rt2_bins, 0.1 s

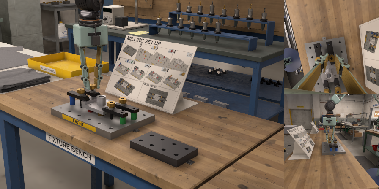R 871 120 972, 0 0 -100, 95 -31 0, 29. Camera -124 -1056 1436, 70 63 -32, 67 -74 1

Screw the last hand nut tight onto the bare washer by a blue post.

0 128 128 128 128 128 97 255
